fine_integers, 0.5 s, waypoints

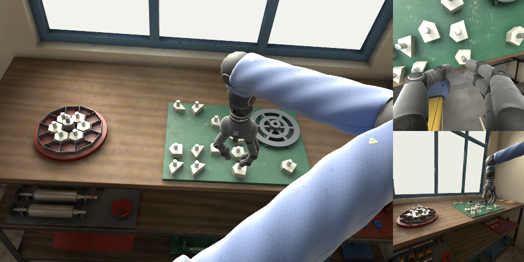R 699 -449 105, -3 -10 -99, -20 -98 10, 28, tips 0 -26 176, 15 25 178, -15 24 178. Base. Camera -4 -320 986, 67 1 -74, 9 -99 7
69920,-44870,10452,30261,-3023,-251,2785,0,-2581,17646,1517,2484,17805,-1517,2424,17763,0,0,0

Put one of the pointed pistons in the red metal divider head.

69843,-46640,9370,30218,-2891,-281,2836,0,-2620,17641,1517,2547,17833,-1517,2432,17758,-3,-7,-6
